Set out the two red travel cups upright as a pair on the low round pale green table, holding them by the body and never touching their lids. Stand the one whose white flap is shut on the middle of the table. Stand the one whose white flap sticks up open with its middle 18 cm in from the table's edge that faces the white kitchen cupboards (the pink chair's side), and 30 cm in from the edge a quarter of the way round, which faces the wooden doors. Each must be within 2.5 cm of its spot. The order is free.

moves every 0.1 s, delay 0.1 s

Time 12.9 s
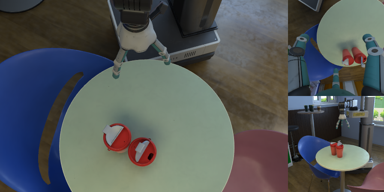C570 R494665338500600500526500404142t500418647i571541647m429541647e498603362

hold
R502500495499502500500t500501501i498499501m502499501
R506500488497505499500t500505502i493496503m507496503
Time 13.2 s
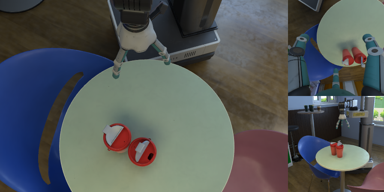C570 R494665338500600500525500403142t500418647i570541647m430541647e498603362

R511500479494509498500t500501500i499499500m501499500
R514499473492511498500
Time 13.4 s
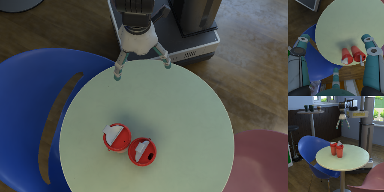C570 R497665332501600495518495402140t500421648i567539648m433539648e500603360

R516498468491514499500t500502501i497499501m503499501
R518498466491515499500t500500499i501501499m499501499
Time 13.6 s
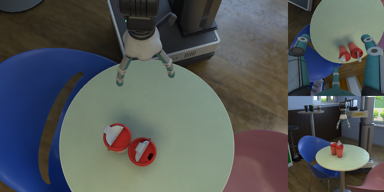C570 R499664327501599490510490401142t500420647i568539648m432539648e502603358

R517497466490516499500t500503499i498499499m502499499
R516496467490516500500t500503499
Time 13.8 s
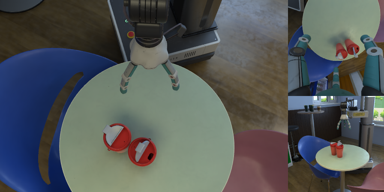C570 R504664318499598482496482402138t500422647i566538647m434538647e506603354

R515495469490516500500t500504499i498498499m502499499
R515495470490516501500t500504500i497498500m503498500
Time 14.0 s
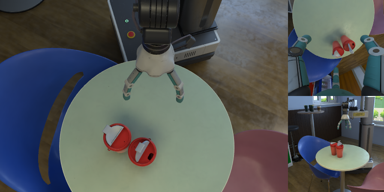C570 R506663311496597475485475404134t500425647i565537647m435538647e509603351

R514494471490516502500t500504500i496498500m504498500
R513493473490516502500t500503500i496498500m504498500
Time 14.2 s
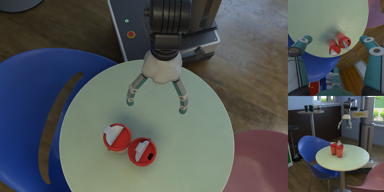C570 R509662305491595469475468409128t500428647i562536647m438536647e514603349

R511492475490515502500t500503500i496498500m503498500
R509492476490516503500t500502500i497498500m503498500
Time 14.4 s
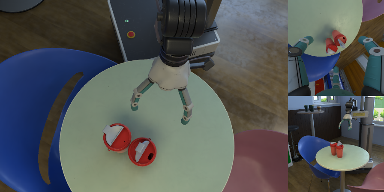C570 R511660301487593465468463413125t500429647i560535647m439535647e519603347

R509491478491516504500t500503500i497498500m503498500
R508491479491516505500t500503500i497498500m503498500
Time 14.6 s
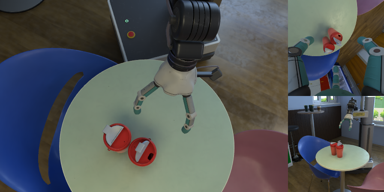C570 R512659296480590461459456420121t500431647i559534647m441534647e523603344

R507490482491516505500t500503500i497498500m503498500
R505489484491516505500t500503500i497498500m503498500
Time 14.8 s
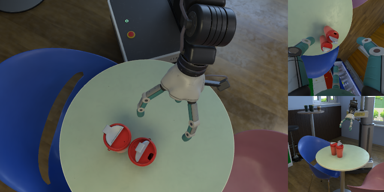C570 R513657292472587458452450428117t500433647i557533647m443533647e529603342

R505489485492516506500t500503500i497498500m504498500
R504488487492516506500t500503500i497499500
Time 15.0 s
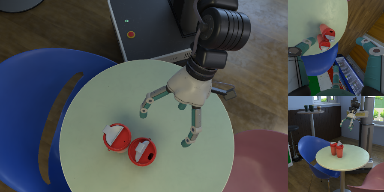C570 R514654288462582457446443439112t500435647i555531647m445532647e534603340

R504488488493516507500t500503500i497498500m503498500
R502487491493516507500t500503500i497499500m503498500
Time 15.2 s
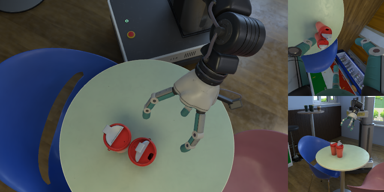C570 R514652286455579458443438446109t500437647i554531647m446531647e539603337

R502487492494516507500t500503500i497498500m503498500
R502486493494516508500t500503500
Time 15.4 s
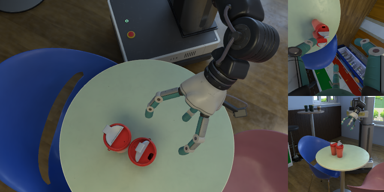C570 R514648284444573461440432458104t500439647i552530647m449530647e544603334

R502485494495516508500t500503500i498499500
R501485495495516509500i496498500m504498500
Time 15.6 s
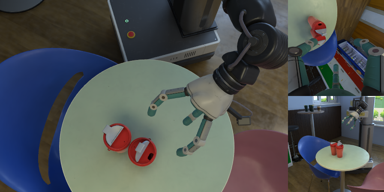C570 R514645283436568465440427467102t500441647i551529647m449529647e548603330

R501484496495516509500t500505500i491495500m509495500
R502484497496516509500t500501500i501500500m500500499
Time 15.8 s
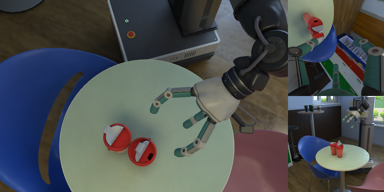C570 R515643282430564469441423474096t500442647i547528647m452528647e553603326

R501485498497515509500i503501500m497501500
R500486498498513508500
